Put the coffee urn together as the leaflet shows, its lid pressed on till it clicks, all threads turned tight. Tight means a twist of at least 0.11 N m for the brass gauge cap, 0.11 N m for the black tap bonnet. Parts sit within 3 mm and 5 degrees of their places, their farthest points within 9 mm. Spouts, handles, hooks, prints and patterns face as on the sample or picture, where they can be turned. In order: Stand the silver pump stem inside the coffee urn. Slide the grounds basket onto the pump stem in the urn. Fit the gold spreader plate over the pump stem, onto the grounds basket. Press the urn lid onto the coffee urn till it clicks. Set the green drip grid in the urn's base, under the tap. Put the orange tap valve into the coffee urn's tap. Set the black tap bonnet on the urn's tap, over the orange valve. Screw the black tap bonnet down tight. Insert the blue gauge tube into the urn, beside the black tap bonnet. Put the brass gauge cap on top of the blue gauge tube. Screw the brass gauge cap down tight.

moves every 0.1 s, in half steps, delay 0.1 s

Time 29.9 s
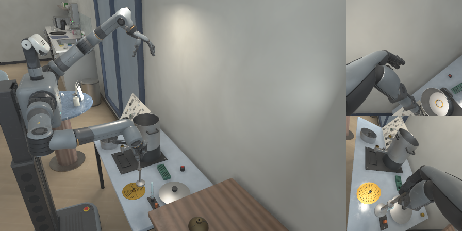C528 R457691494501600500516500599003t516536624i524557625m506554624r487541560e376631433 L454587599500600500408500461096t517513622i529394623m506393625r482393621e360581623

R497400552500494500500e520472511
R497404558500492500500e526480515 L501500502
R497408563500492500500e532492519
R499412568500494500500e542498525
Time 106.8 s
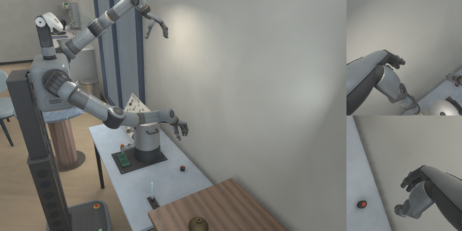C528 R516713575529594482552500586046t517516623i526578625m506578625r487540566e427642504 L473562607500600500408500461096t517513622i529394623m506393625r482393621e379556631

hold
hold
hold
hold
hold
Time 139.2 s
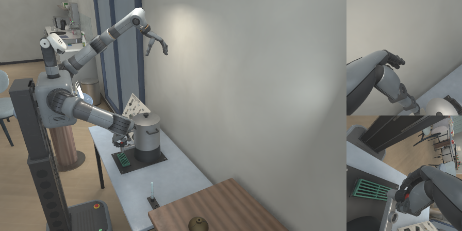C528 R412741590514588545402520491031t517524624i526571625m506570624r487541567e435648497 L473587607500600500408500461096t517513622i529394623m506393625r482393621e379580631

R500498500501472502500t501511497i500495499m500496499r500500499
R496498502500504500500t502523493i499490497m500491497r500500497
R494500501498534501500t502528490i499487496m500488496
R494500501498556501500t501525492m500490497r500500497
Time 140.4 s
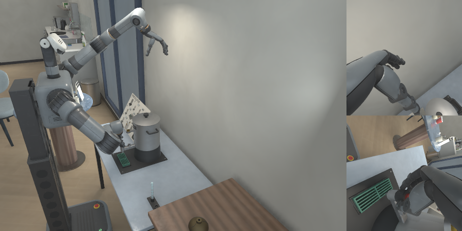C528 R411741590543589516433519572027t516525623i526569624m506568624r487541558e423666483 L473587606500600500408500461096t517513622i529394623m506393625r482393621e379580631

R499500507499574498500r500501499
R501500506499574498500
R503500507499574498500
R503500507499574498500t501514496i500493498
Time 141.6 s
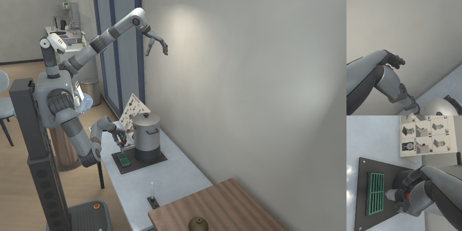C528 R412742591537589472527518595035t517522624i526573625m506572624r486543556e394694492 L473587607500600500408500461096t517513622i529394623m506393625r482393621e379580631

R499498498500488500500r500499505
R498498496500474500500i500499500r500499505
R498498496500456500500i500499500r500499505
R498500495500438500500m500501500r500499505
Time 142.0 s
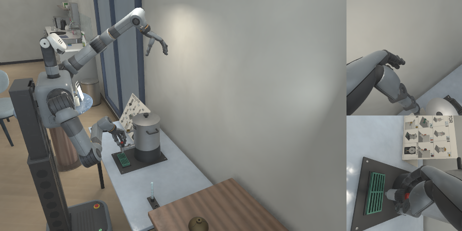C528 R411741590540589477514519597038t517520624i526574625m506573624r487541561e395693490 L473587607500600500408500461096t517513622i529394623m506393625r482393621e379580631

R499500494500430500500r500499505
R499500494500428500500e570438469
R500498496500428500500
R500500496501428502500
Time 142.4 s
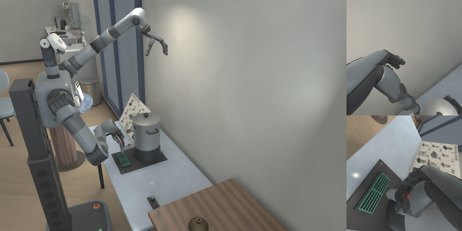C528 R412741590547588499465519591038t517519624i526574625m506574624r487540566e407683483 L473587607500600500408500461096t517513622i529394623m506393625r482393621e379580631

R500500496501426502500
R502500495501426502500
R502500495501428502500
R505500496498428501500
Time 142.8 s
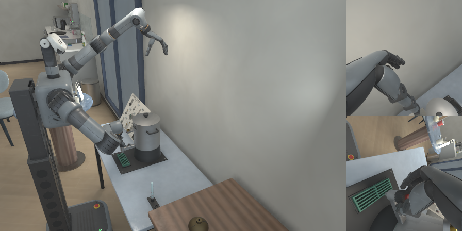C528 R411741590541588524422519560038t517519624i526574625m506574624r487540567e423666483 L473587607500600500408500461096t517513622i529394623m506393625r482393621e379580631

R507500495498428501500
R505500498498428501500t500502500i500499500e543424568
R505500498498428501500t500505500i500495500m500496500
R504500498498426501500t500505500
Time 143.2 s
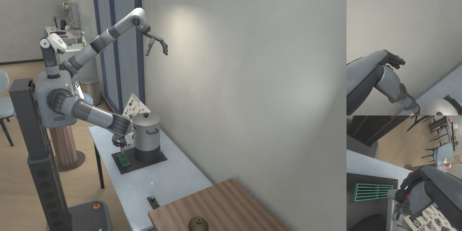C528 R412742590524588540403520513037t517520624i526573625m506574624r487540567e435647494 L473587607500600500408500461096t517513622i529394623m506393625r482393621e379580631

R502498499501436502500t500505500i500495500m500496500
R500498500501452502500t500499500i500500499m500496501
R498498501499482503500t500509498i500495499m500497499
R496498502498514501500t502523493i499489497m500492497r500500497
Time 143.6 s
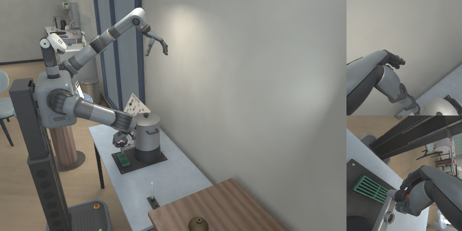C528 R412741590505588547406519473031t517522624i526571624m506569625r487540567e436646502 L473587607500600500408500461096t517513622i529394623m506393625r482393621e379580631

R496500502497542499500t503532489i499484496m500488495
R494500501499562498500t503528490i499486496m500490496r500500497e501484473
R494500501500572500500t502526491i499485496r500500497
R494500501500572500500t502523493i499486497m500492497r500500497e486524454
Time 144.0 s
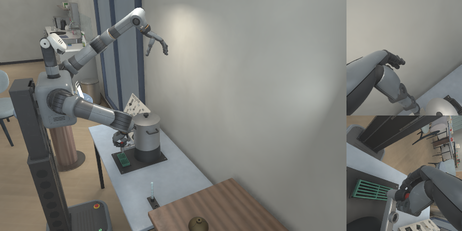C528 R412742590520589541402520506027t517526623i526570624m506567624r487540563e436645499 L473587607500600500408500461096t517513622i529394623m506393625r482393621e379580631

R493500503500572500500i499487497r500500497
R493500503502572499500t502520495i499489498m500493498r500500497
R493500505502572499500t502518495i499490498m500494498
R495498504502574499500t502516496m500495499r500501498
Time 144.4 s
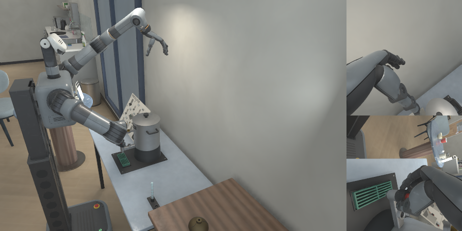C528 R412742590538589526418519555027t517525623i526569625m506567624r487540559e431655489 L473587607500600500408500461096t517513622i529394623m506393625r482393621e379581631

R498498505501574497500t502515497i499492498m500496499
R499500507499574498500t502514497r500501499
R501500506499574498500t502513497r500501499
R502500504499574498500m500497499r500501499
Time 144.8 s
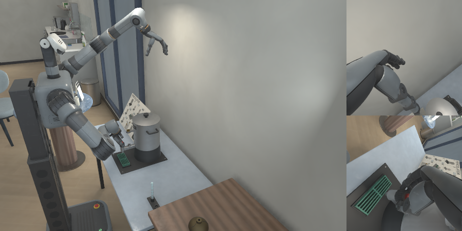C528 R411742590545589503458519589028t517524624i526569625m506568624r487541558e416674482 L473587607500600500408500461096t517513622i529394623m506393625r482393621e379580630

R502500505499574498500t501513497r500501499
R504500505499574498500t501512497i499493498
R503500503499564498500t500505499i500497499m500498499
R503500503499548498500t500499500i500500501m500500501r500499501
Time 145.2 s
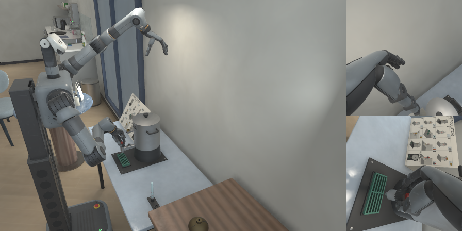C528 R411742591539589477514518597029t517525624i526570624m506568624r486542557e400690489 L472587607500600500408500461096t517513622i529394623m506393625r482393621e379580630

R503500501499518498500i500501500m500501500
R501500497499486498500t500498500i500501500m500502500
R498500495499456498500t500498500i500502500m500503500
R498500495500438500500t500496500i500503500m500504500
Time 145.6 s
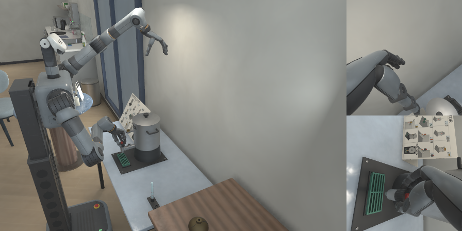C528 R412741591540589477515519597032t517522624i526572625m506570624r487541557e398691490 L473587607500600500408500461096t517513622i529394623m506393625r482393621e379580631

R498500495500430500500t500497500i500503500e561442464
R498500495500426500500i500501500r500500502
R499500494501426502500r500499505
R500500496501428502500i500499500m500501500r500499505
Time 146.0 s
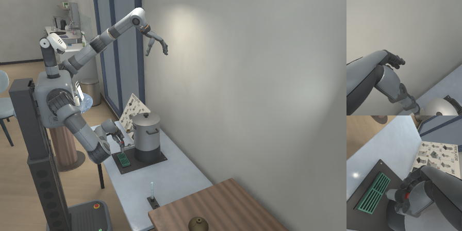C528 R411741590547588500465519591038t517519624i526575625m506573624r487541559e410680483 L473587607500600500408500461096t517513622i529394623m506393625r482393621e379580631

R502500495501428502500r500499506
R500500496501426502500
R502500495501426502500r500500503
R505500496498426501500
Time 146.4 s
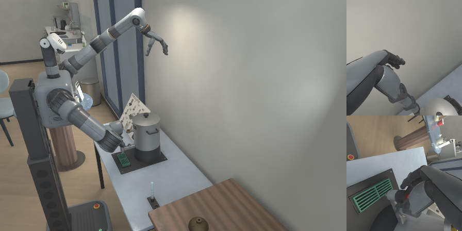C528 R411742590540588524423519560039t517519624i526574625m506574624r487540565e424664484 L473587607500600500408500461096t517513622i529394623m506393625r482393621e379580631

R505500496498428501500e559394574
R505500498498428501500t500501500i500498500m500499500
R507500497498428501500t500505500i499494500m500496500
R504498498500428500500m500496500
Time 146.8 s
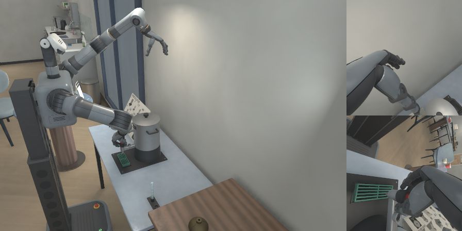C528 R412742590523588541403520512037t517520624i526573625m506573624r487540566e436643498 L473587607500600500408500461096t517513622i529394623m506393625r482393621e379580631

R500498500501438502500t500505500i500499500m500495500
R502498499499452503500t500501500i500497499m500499500
R500498500499470503500t500512497i499491498m500496498r500500499
Rt501523493i499486496m500491496r500500497
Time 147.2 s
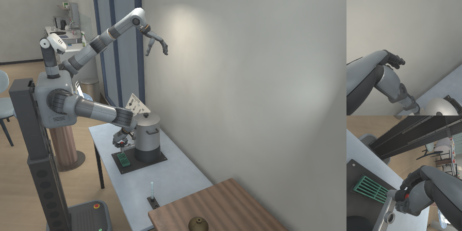C528 R412742590505588546406519473030t518523624i526570625m506569624r487540566e437642505 L473587607500600500408500461096t517513622i529394623m506393625r482393621e379580631

Rt501526491i499486496m500490496
Rt501525492m500490497r500500497
Rt501523493i499487497r500500497
R496498502499510498500t501522494i499488497m500492498r500500497
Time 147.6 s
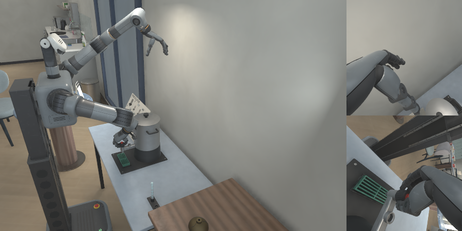C528 R412742590503589546406519470026t518525623i525568624m506568623r487540563e437643505 L473587607500600500408500461096t517513622i529394623m506393625r482393621e379580631

R496498502499526498500t501520494i499489497m500493498r500500497
R496498502499546498500t501518495i499490498m500494498r500500497
R495500502500562500500t500515496i499492498m500495498e503478477
R496500502502568499500t500514497m500496499r500501498
